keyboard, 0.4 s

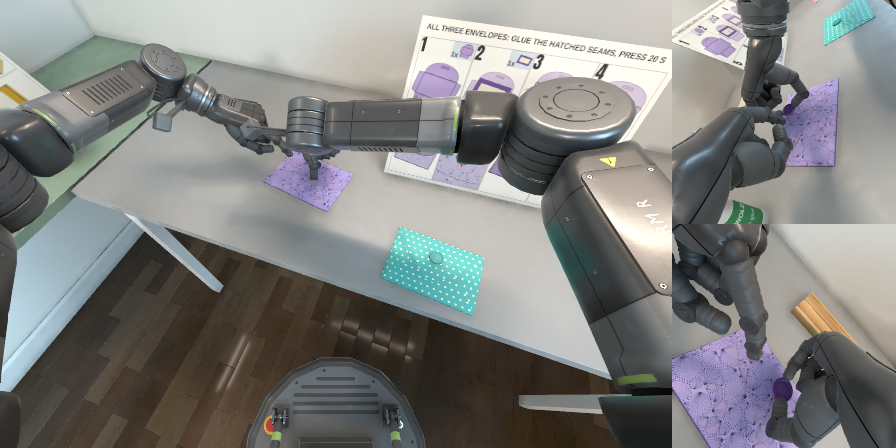R -44 467 446, 1 100 1, 8 -1 100, 13, tips 17 25 107, 18 62 108, 6 43 70, -10 40 63, -21 39 57. L -164 442 462, 20 98 0, -98 20 0, 0, tips 32 -78 95, 29 -110 121, 6 -40 64, -10 -37 59, -22 -37 55. Base. Head 0 49. Camera 492, 0 85 53, 100 0 0

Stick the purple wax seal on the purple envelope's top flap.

R> a4 f1 w2 x1 L> d3 f2
